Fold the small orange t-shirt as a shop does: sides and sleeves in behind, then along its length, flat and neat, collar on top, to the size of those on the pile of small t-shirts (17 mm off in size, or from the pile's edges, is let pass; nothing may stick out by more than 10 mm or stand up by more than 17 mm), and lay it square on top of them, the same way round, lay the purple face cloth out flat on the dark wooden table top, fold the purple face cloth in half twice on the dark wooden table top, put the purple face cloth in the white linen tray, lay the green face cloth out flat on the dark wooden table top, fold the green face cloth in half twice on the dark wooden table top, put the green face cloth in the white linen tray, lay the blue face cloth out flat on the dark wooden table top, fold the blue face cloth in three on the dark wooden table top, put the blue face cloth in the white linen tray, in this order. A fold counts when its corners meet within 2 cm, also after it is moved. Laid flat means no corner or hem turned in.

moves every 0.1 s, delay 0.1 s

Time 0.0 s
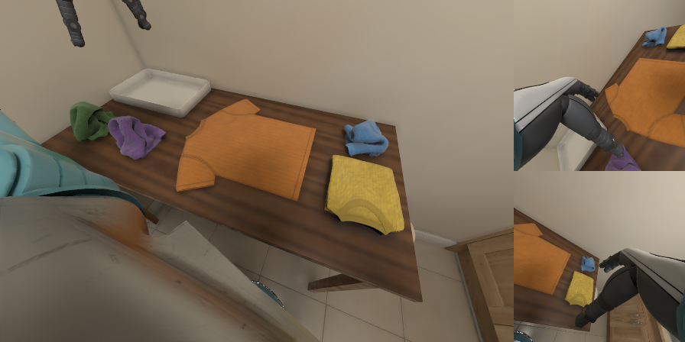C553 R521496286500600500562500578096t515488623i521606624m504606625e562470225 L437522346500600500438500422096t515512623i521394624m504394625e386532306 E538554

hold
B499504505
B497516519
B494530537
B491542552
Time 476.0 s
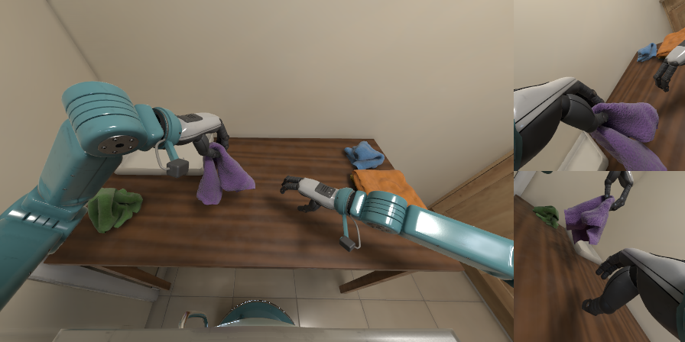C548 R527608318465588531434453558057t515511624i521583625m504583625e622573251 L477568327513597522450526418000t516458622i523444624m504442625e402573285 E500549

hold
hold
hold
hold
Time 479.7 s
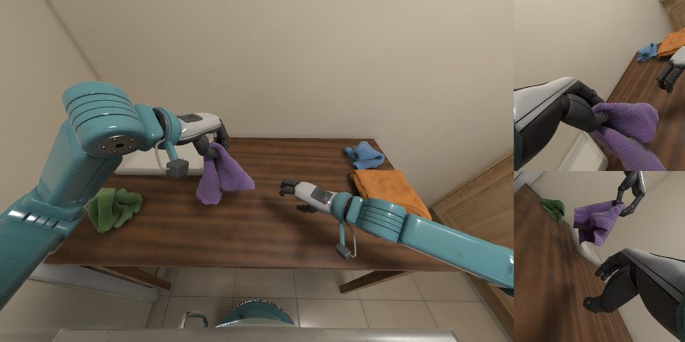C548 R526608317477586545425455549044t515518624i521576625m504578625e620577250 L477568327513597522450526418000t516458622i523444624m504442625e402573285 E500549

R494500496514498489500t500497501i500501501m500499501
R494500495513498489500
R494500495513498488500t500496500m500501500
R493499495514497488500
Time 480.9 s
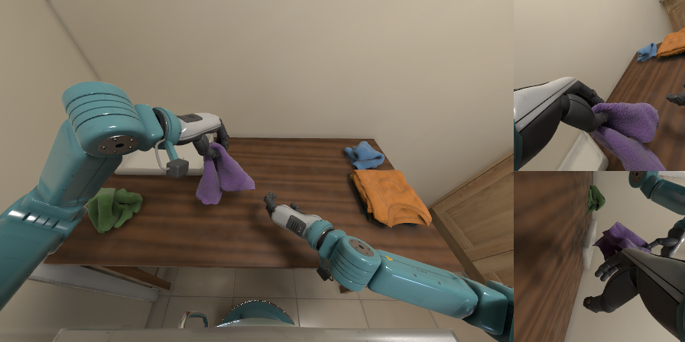C548 R519607313507550586404479520047t515516624i521577626m504578625e608592247 L477568327513597522450526418000t516458622i523444624m504442625e402573285 E500549

R492501497513497489500
R492501497514497488500
R492501496514498488500
R492501496513498489500e492505500
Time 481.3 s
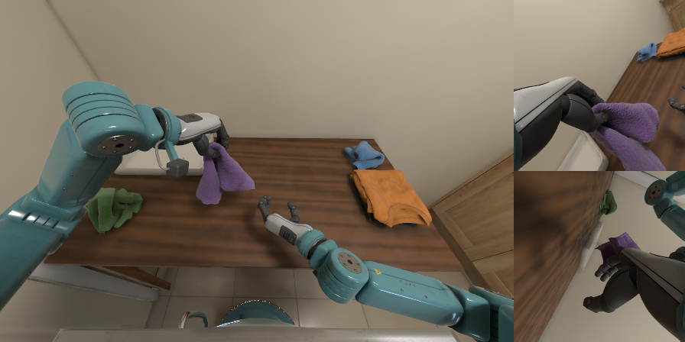C548 R516606312510531595401493513047t515516624i521577626m504578625e604595246 L477568327513597522450526418000t516458622i523444624m504442625e402573285 E500549

R492500497513498489500
R492500498514498489500
R492501498513498489500
R491501498513497488500
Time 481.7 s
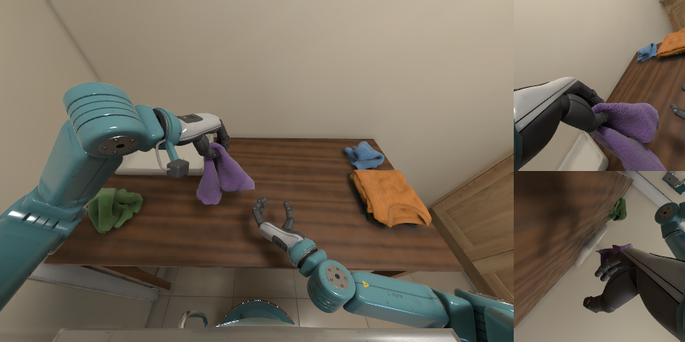C548 R512606311511510599401506510047t515516624i521577626m504578625e601598246 L477569327513597522450526418000t516458622i523444624m504442625e402573285 E500549

R491501498513497488500
R491501498514498489500
R491501498514498489500
R490501498513498489500
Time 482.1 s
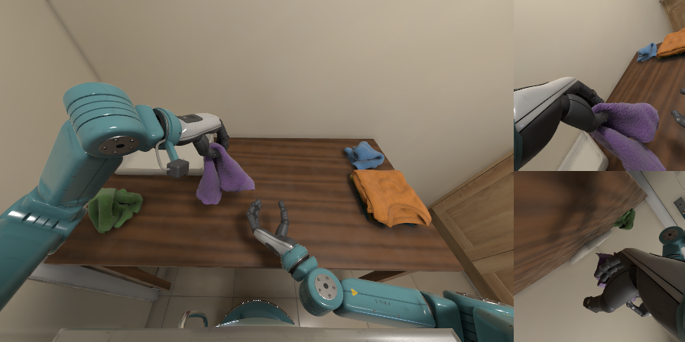C548 R508605311507489599403522510047t515516624i521577626m504578625e598600246 L477569327513597522450526418000t516458622i523444624m504442625e402573285 E500549

R490500499513498489500
R490500499513497488500
R490500499513497488500
R490501499513498489500
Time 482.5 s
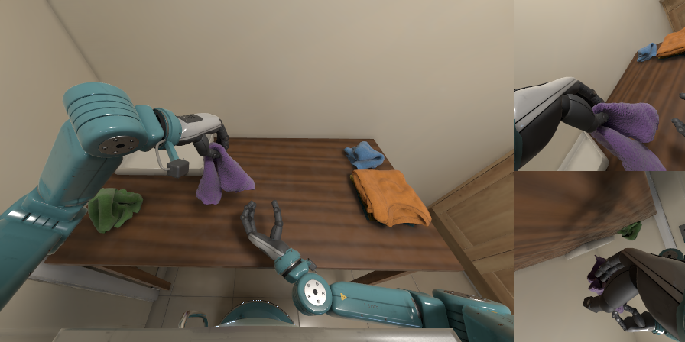C548 R504605310501472596407534511047t515516624i521577626m504578625e596601247 L477569327513597522450526418000t516458622i523444624m504442625e402573285 E500549

R490501499514498489500e494501508
R490500499513498489500
R491499500511498491500
R493500499508498493500
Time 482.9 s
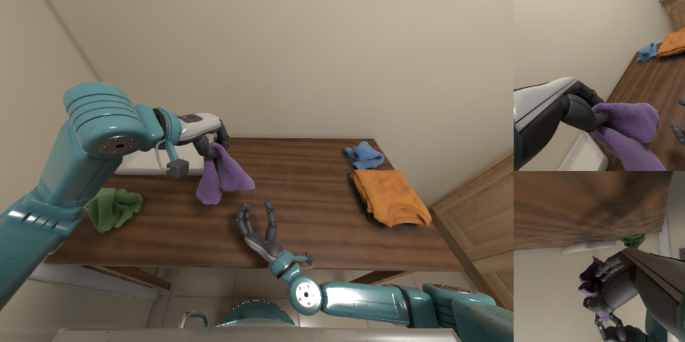C548 R499604309492454588413547517047t515516624i521577626m504578625e592601250 L477569327513597522450526418000t516458622i523444624m504442625e402573285 E500549

hold
hold
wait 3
R501500501
hold
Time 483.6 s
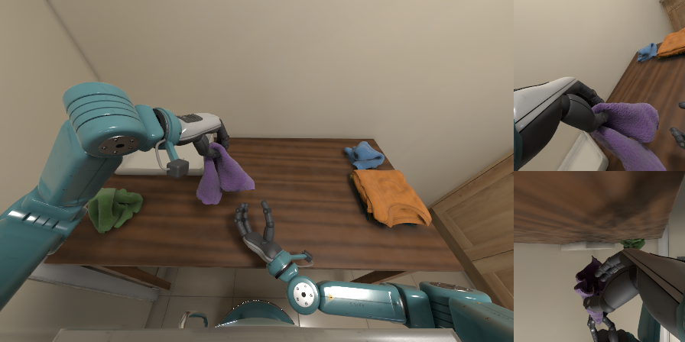C548 R498604309490451586415549518047t515516624i521577626m504578625e592601251 L477569327513597522450526418000t516458622i523444624m504442625e402573285 E500549

hold
hold
R500498503t500506500i500495499m500495500
R499496506
R498494510i500496500m500495500
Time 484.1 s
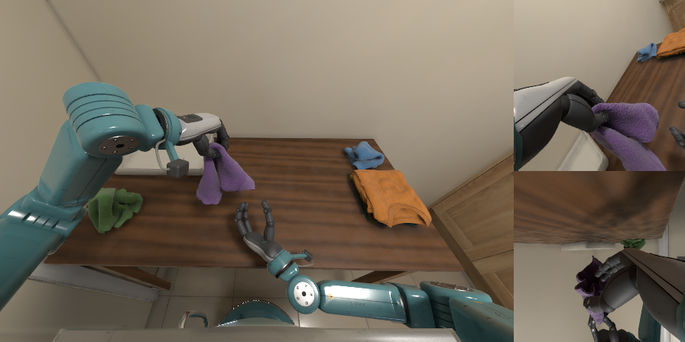C548 R499603310490451587415549518042t515518624i521575625m504575625e592601252 L477569327513597522450526418000t516458622i523444624m504442625e402573285 E500549

R498493512t500509498i500494499m500498499
R498492514t500501500i500499500m500499500
R498492515
R497492514
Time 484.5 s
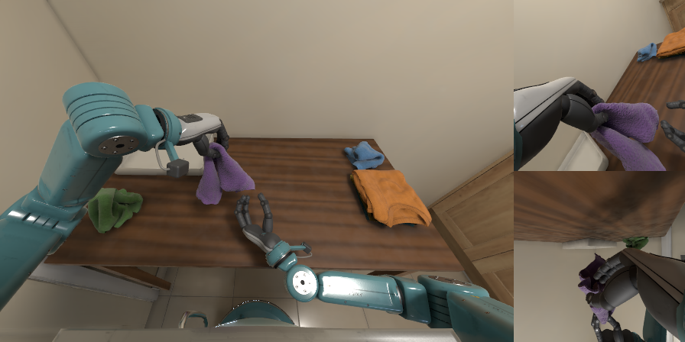C548 R498600315490451586415549518032t515524624i521570625m504572625e591600255 L477569327513597522450526418000t516458622i523444624m504442625e402573285 E500549

R497492513
R498493511
R499495509501501499500
hold
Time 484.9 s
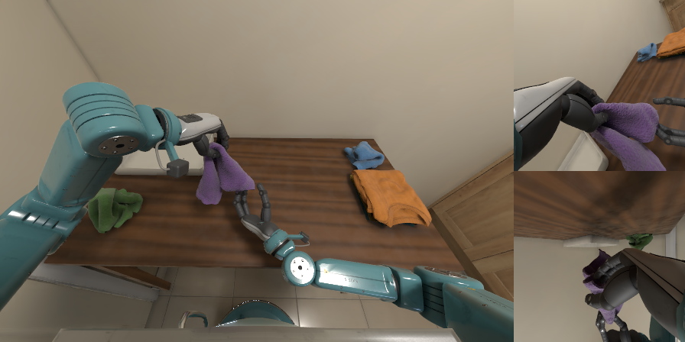C548 R497597321490451586415549518035t515522624i521571625m504572625e590600258 L477569327513597522450526418000t516458622i523444624m504442625e402573285 E500549

R500499501500500500500
hold
hold
Rt500502500i500498500m500497500
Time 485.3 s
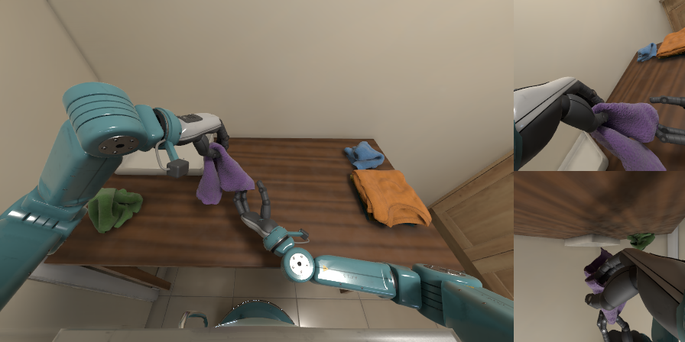C548 R497597321490451586415549518034t515522624i521571625m504571625e590600258 L477569327513597522450526418000t516458622i523444624m504442625e402573285 E500549

Rt500505499m500499500
Rt501516496i500490498m500495498
Rt500503500i500499500m500499500
Rt501509498i500494499m500496499
Rt499495502i500502501m500500501
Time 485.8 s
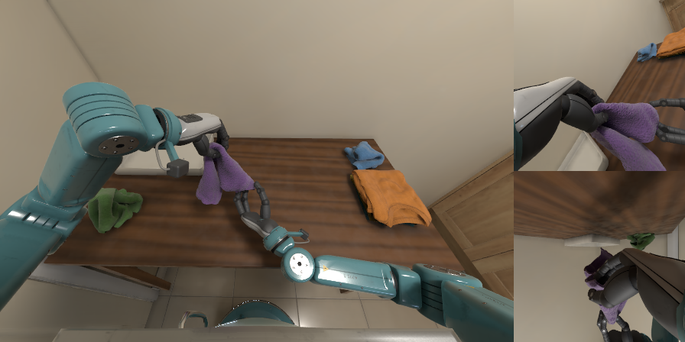C548 R497597321490451586415549518018t516533623i521565624m504567624e590600258 L477569327513597522450526418000t516458622i523444624m504442625e402573285 E500549

Rt500501500i500499500
Rt501513497i500491498m500495499
Rt500500501i500498501m500496501
Rt500497501i500502501m500500501
Rt500506498i500496499m500497499
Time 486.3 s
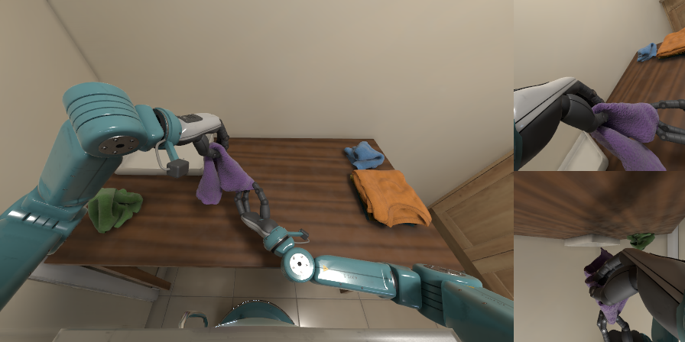C548 R497597321490451586415549518012t516536623i521561625m504564625e590600258 L477569327513597522450526418000t516458622i523444624m504442625e402573285 E500549

Rt499499501i500499500m500497500
Rt500504499i500496499m500497499
Rt502515494i499489496m500493498
Rt500499500i500501500m500500501
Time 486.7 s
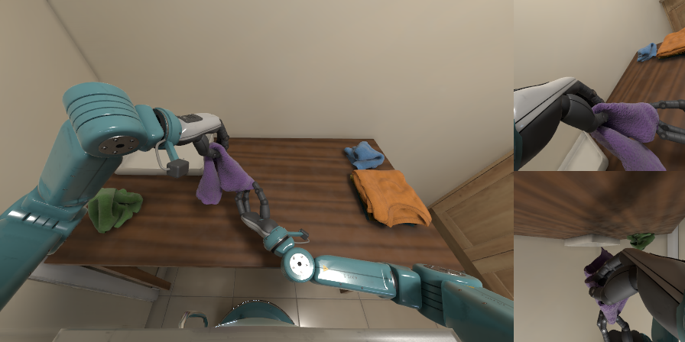C548 R497597321490451586415549518008t516538623i521559624m504562625e590600258 L477569327513597522450526418000t516458622i523444624m504442625e402573285 E500549

Rt501508498i500496499m500497500
Rt502519491i500487495m500494497
Rt504529485i499480491m500489495
Rt504528485i499480491
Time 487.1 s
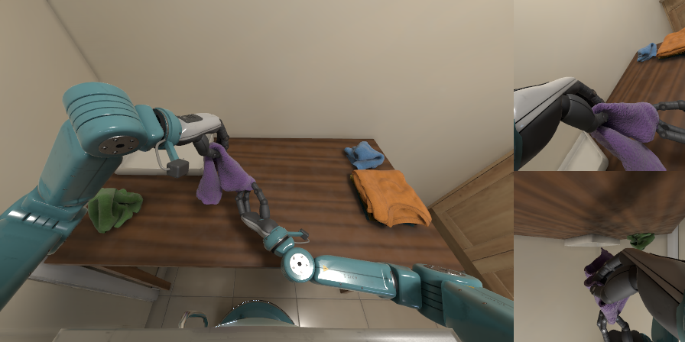C548 R497597321490451586415549518001t516542622i521557624m504557624e590600258 L477569327513597522450526418000t516458622i523444624m504442625e402573285 E500549

hold
Rt505526486i498479491m501493497
Rt506527485m501493497
Ri500478490m501492497
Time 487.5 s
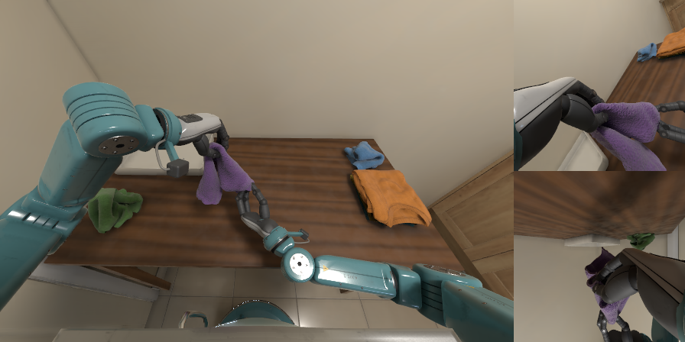C548 R497597321490451586415549518000t515544621i522556624m504555623e590600258 L477569327513597522450526418000t516458622i523444624m504442625e402573285 E500549

Rt505528485m501491496
Rm501490496
Ri497480490
Ri498479490
hold
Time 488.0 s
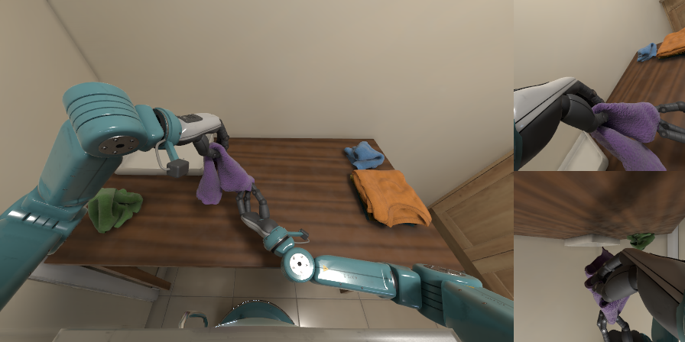C548 R497597321490451586415549518000t514546621i522555624m504555624e590600258 L477569327513597522450526418000t516458622i523444624m504442625e402573285 E500549

Rt506528484i497478489
Rt506528484
Rm501490495
Rm501489495
hold
R501500501499500501500
R501499501496501503500 L499501500
R502497500493501505500 L499502500
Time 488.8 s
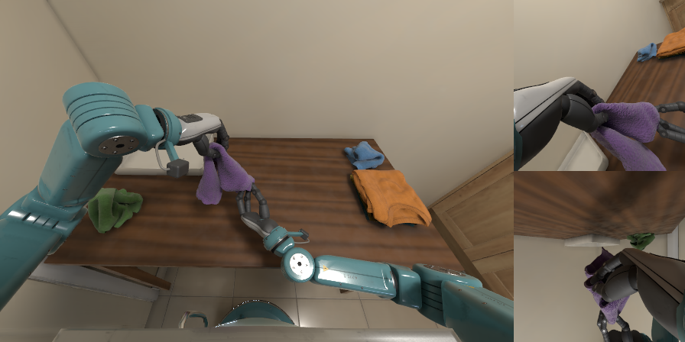C548 R497597322490451587415549518000t514545621i522555624m503555624e590600258 L477569327513597522450526418000t516458622i523444624m504442625e402573285 E500549

R503494500490502508500 L499502500
R504494501488502509500 L499502500
R504494502487502510500 L499503501
R504493502487502510500e501498504 L499503501
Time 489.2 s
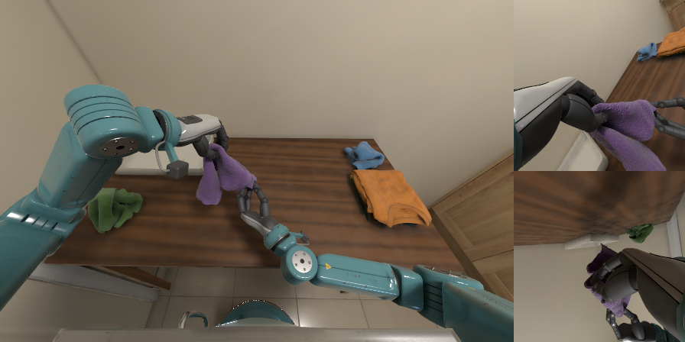C548 R499595322497464593410541513000t514545622i522555624m503555624e590600257 L477570327513597522450526418000t516458622i523444624m504442625e401574284 E500549

R503493501487502509500 L499503500
R504494501488502509500 L498503500
R504494502488502510500 L498503500
R503493502487502510500 L498503500
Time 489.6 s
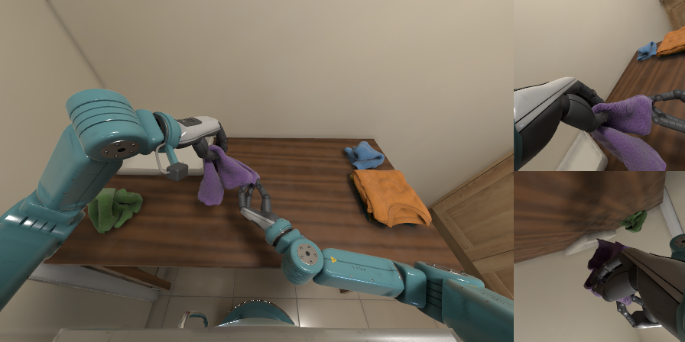C548 R501593323504482598405530510000t514545622i522554624m503555624e590599259 L476571327513597522450526418000t516458622i523444624m504442625e400574283 E500549

R503493502487502510500t506529484 L499503500
R503493502487502510500 L499503501
R503494502487502509500 L498503501
R503493502488502509500 L498503500
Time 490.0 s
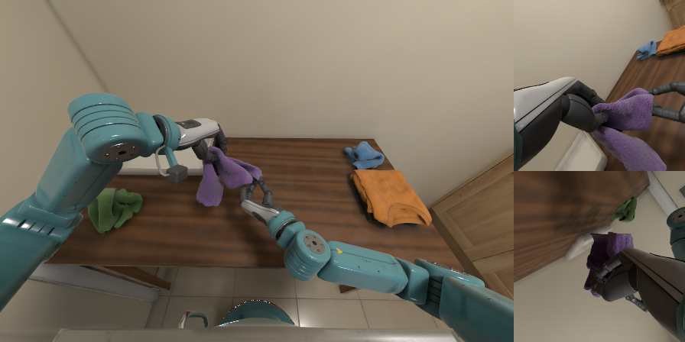C548 R502591324508502600402518508000t514545622i522554624m503555624e590599260 L476572327513597522450526418000t516458622i523444624m504442625e400575282 E500549

R503493502488503510500i497478489 L498503500
R503493502487503510500 L498503500
R502494502487502509500 L498503501
R502493502488502509500t506530483 L498502500
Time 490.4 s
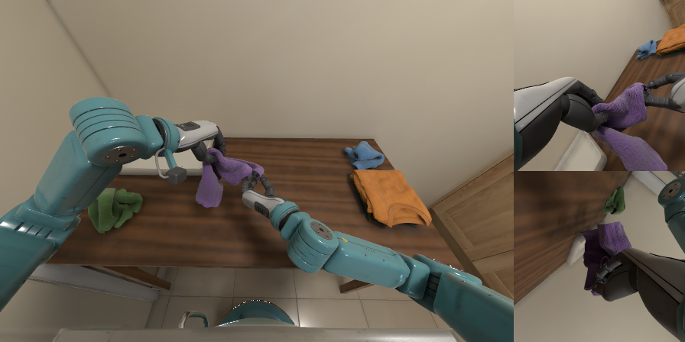C548 R503589324510521597401505509000t514545622i521554624m503555624e588598263 L475574327513597522450526418000t516458622i523444624m504442625e399576280 E500549

R503493502488502510500m502489495 L498503500
R503493503487502510500 L498503500
R502494503487502510500 L498503501
R502494503487503510500m500488494 L498502501
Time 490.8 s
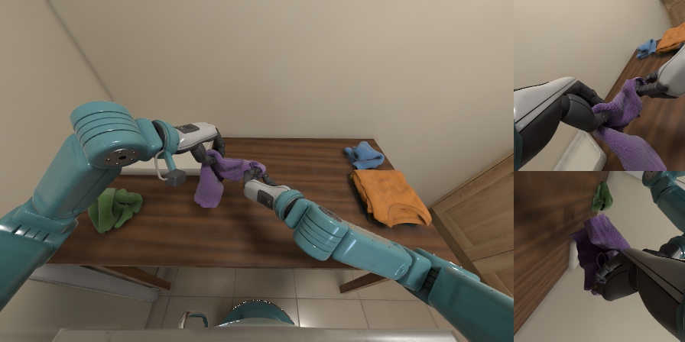C548 R504587325508539592401493512000t514545622i521554624m505555625e587597265 L474575327513597522450526418000t516458622i523444624m504442625e398576279 E500549

R503494503487503509500 L497503501
R503493503488502509500 L497503500
R503494503488502510500 L497503500
R503494503487502510500 L497502500
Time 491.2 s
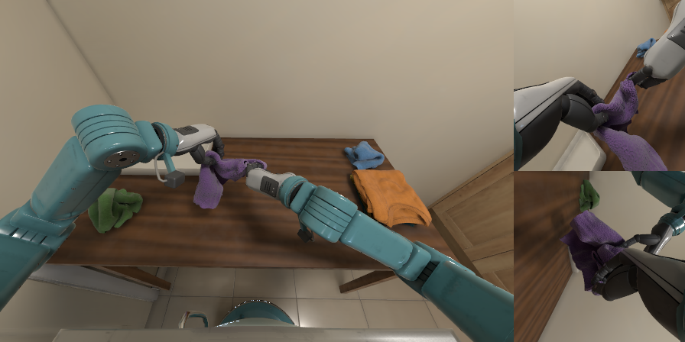C548 R505585326504556583403482517000t514545622i521554624m503555625e586596267 L473576328513597522450526418000t516458622i523444624m504442625e397577278 E500549

R503494503487503509500 L497502501
R503494503487503509500e500495507 L497503501
R503494504488503510500 L497503501
R504494504488503510500 L496503501
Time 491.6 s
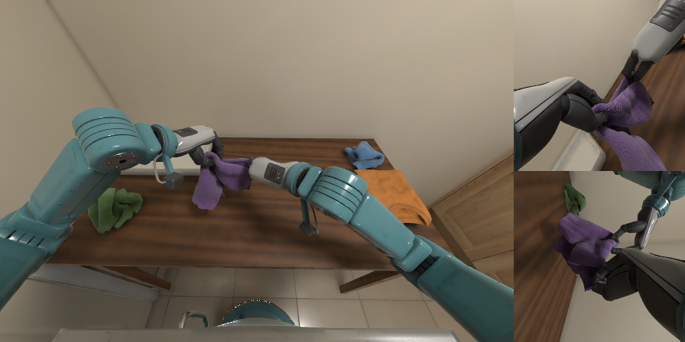C548 R505584326499569572406474523000t514545622i521554624m503556625e586595270 L473577328514597522449526418000t516458622i523444624m504442625e396577277 E500549

R503495504487503510500 L496503501i496523489
R503496504488503508500 L496503500
R503497503491502506500 L496502500t504470484
R503498503495502504500 Lt504470484
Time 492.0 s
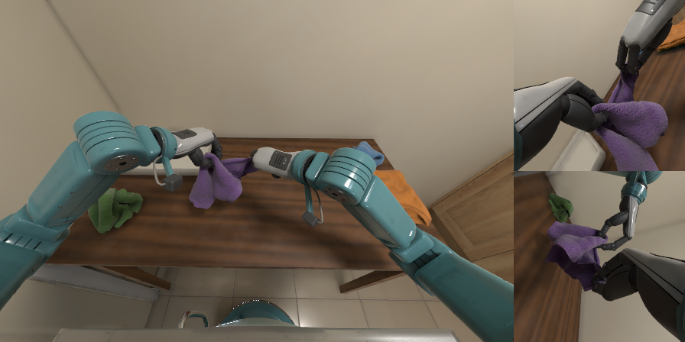C548 R505582327490580559411466531000t513545622i521554624m504556625e585594271 L472578328514597522449526418000t516458622i522443625m504442625e395578276 E500549

hold
L498501501
Li497525488m501514493
hold
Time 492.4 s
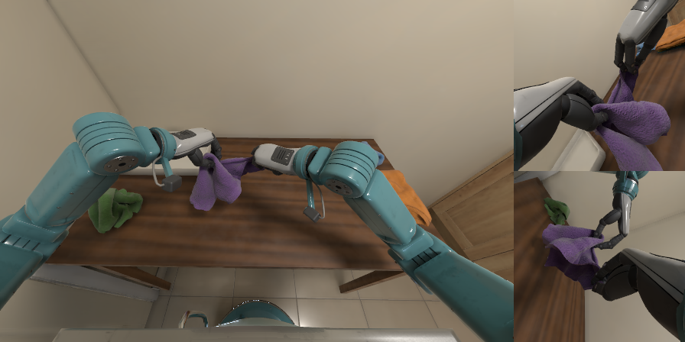C548 R505581327488582555413464534000t513545622i521554624m504556625e585594272 L471579328514596522449526418000t516457622i522443625m504441625e395578275 E500549

Lm500514493
hold
Lt504470483
L500500500500500500500
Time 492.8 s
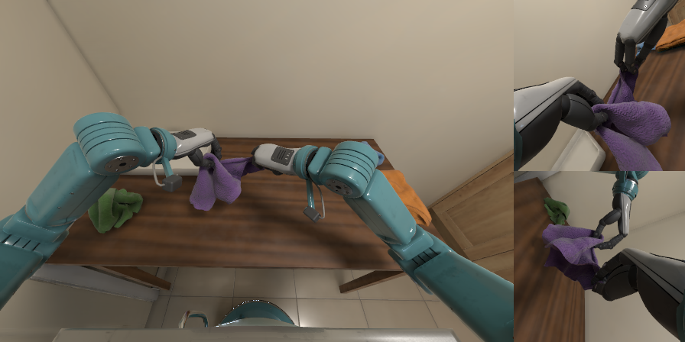C548 R505581327488582555413464534000t513545622i521554624m504556625e585594272 L471579328514596522449526418000t516457622i522443625m504441625e395578275 E500549

hold
hold
R502500501
Lt504471484i497524489
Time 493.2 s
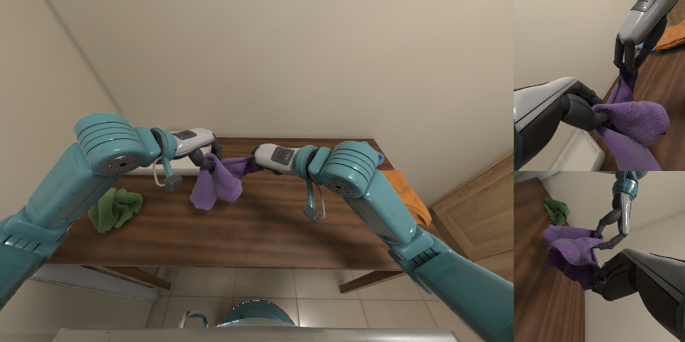C548 R505581327488582555413464534000t513545622i521554624m504556625e585594272 L472579328514596522449527418000t516457622i522443625m503441625e395578275 E500549

Lt502484492i498513494m501506497
Lt500507500i499495499m501492499
Lt499523502i499483500m500485500
Lt499525502i499482500m500485499
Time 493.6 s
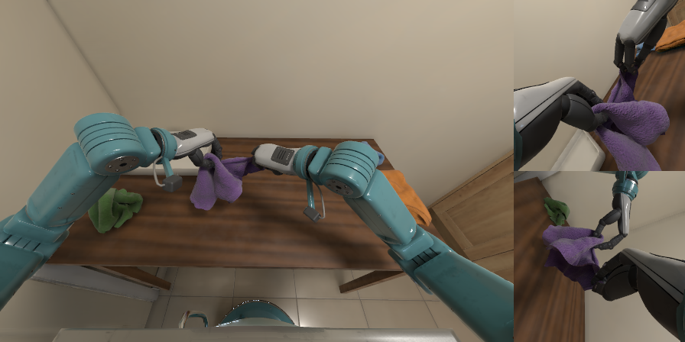C548 R506581327488582555413465534000t513545622i521554624m503556625e585594272 L472579328514596522449526418007t516460622i521440625m504437625e395578275 E500549

Lt500520501i500485500m500490500
R500500500 Lt500507500i500495500m500496500
Li500500501
Li500502500
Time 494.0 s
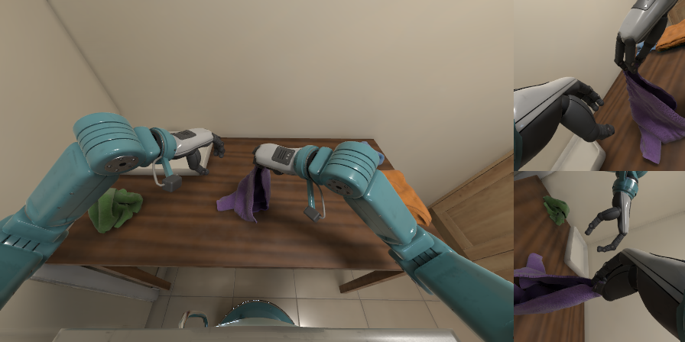C548 R506581327489582556413465534000t513545622i521554624m503556625e585594272 L471579328514596522449526418044t515483624i521423625m504424625e395578275 E500549

Lm500501500
hold
hold
hold
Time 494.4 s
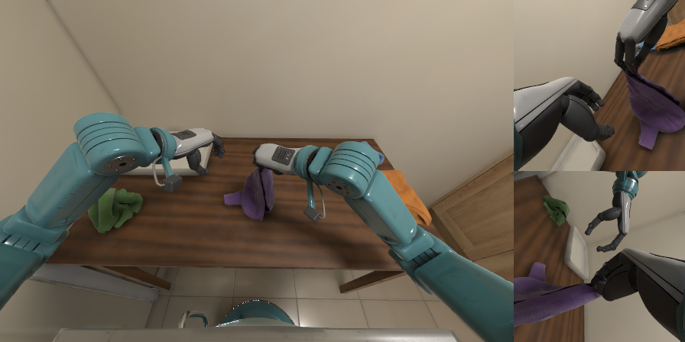C548 R506581327489582556413465534000t513545622i521554624m503556625e585594272 L471579328514596522449526418042t515482624i521425625m504425625e395578275 E500549

hold
hold
R501497501498501502500 L496498500499498498500t500506500i500493500m500493500
R503495503497502504500 L492497499498496495500t500510500i500489500m500489500
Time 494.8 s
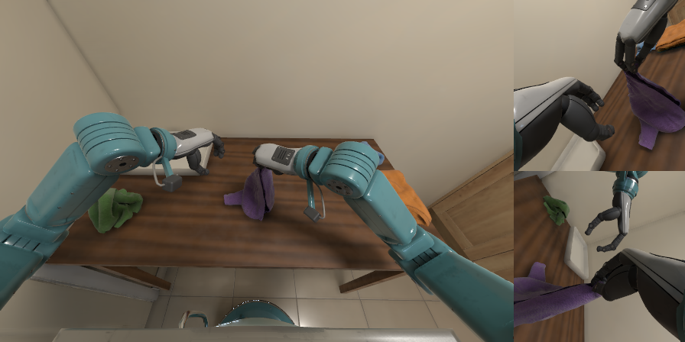C548 R506581327489582556413465534000t513545622i521554624m503556625e585594272 L471579328514596522450526418043t515482624i521425625m504425625e395578275 E500549

R505492504496504505500 L488495499497495491500
R505490505494505506500 L486494499497494488500
R505488505493506507500 L485494499496493487500
R505488506494506507500 L486495499496493486500
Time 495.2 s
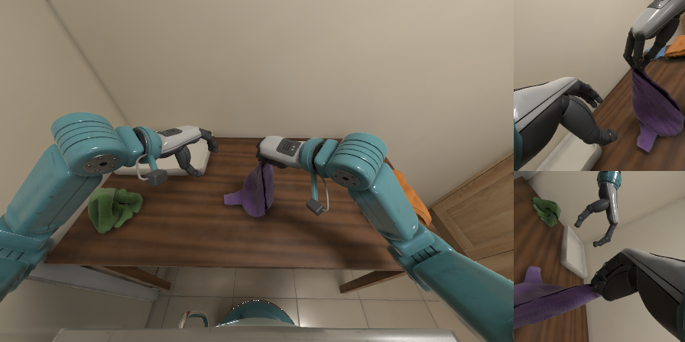C548 R508577329484585550419460543000t513545622i521554624m503556625e584593273 L466576328528594519462529412062t515492624i521415625m504414625e389578269 E500549

R506489505494506507500 L487496499496493486500
R505489505494506507500 L487497499496493487500
R505489505493506507500 L487498499496493487500
R505489506493506508500 L488499499497494487500
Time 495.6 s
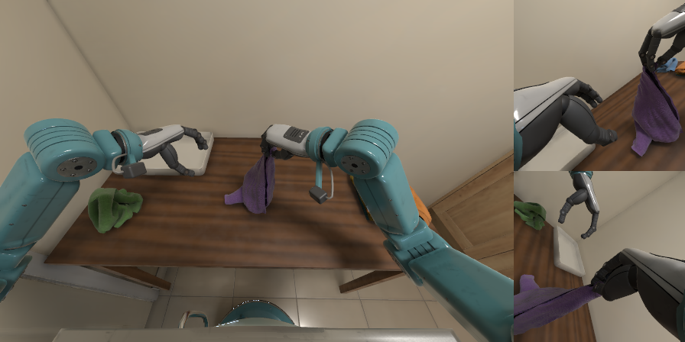C548 R510573331479588543428457554000t513545622i521554624m503556625e582592275 L461574327544588517477529407063t515492624i521414625m504414625e385580261 E500549

R505489505494506508500 L489500500497494487500
R505489504494506507500 L491500500496493486500
R505489505494506507500 L491500500496493486500
R505490505494506507500 L492501500496494487500
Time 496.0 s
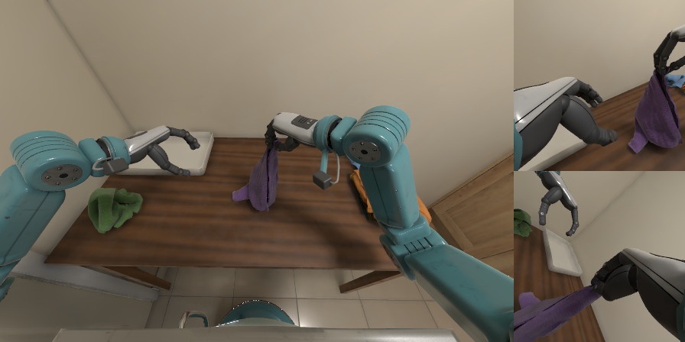C548 R512568333473589537438455564000t513545622i521554624m503556625e580591277 L458574327559579517492527404063t515492624i521414625m504414625e383583252 E500549

R505490505494506509500 L493502500497496490500
R505490504493506510500 L494502500499499492500
R505490504493507511500 L495503500500501493500
R505490504494507512500 L495504501500501493500
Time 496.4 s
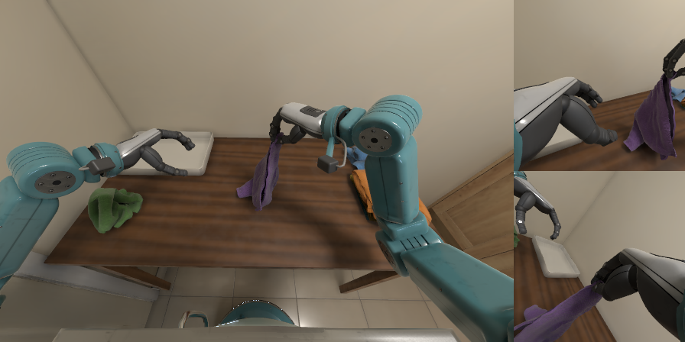C548 R513564334465588532448453572000t513545622i521554624m503556625e579591277 L455574327567572517498526403063t515492624i521414625m504414625e383584248 E500549

R505490504494507512500 L495505501500501494500
R505490504493508512500 L495506501500502494500
R504491504493508512500 L495507501500502494500
R504492503493507512500 L495508502500502493500
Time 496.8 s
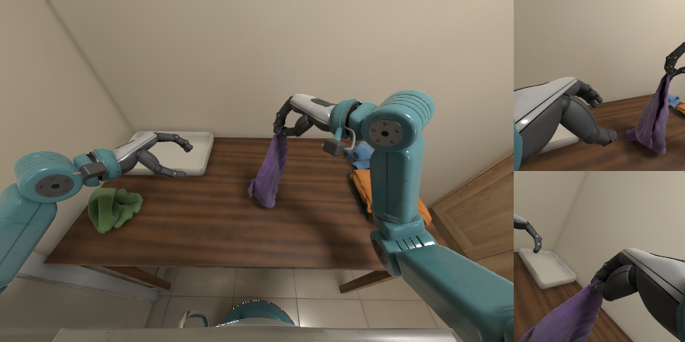C548 R515559336452583528467453582000t513545622i521554624m503556625e575593277 L453576328575565515498526403063t515492624i521414625m504414625e383586242 E500549

R505491503494507512500e498501500 L496510502500502494500
R505491504494508512500e504498501 L496511503500501494500
R504491504493508512500e502498501 L497511503500501494500
R504491503493507512500e497500500 L497512502499502494500
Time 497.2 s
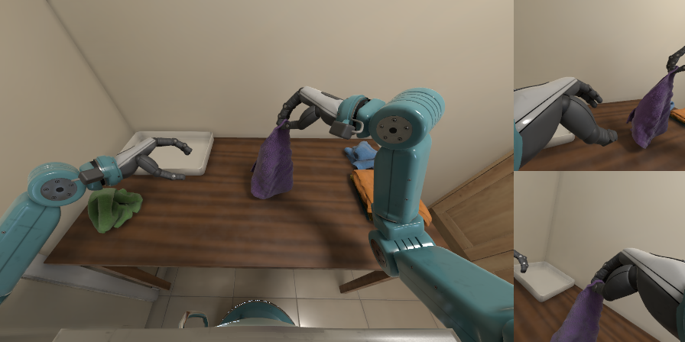C548 R517556337442577526482456588000t513545622i521554624m503556625e575593277 L452580328580558514498526403063t515492624i521414625m504414625e384588239 E500549

R504492502493507512500e499500500 L497513502499502493500
R504492502494507511500e504499500 L498514503500501494500
R503493502495506509500e503499500 L499511503500501495500
R502495502496504507500 L500508502500501496500
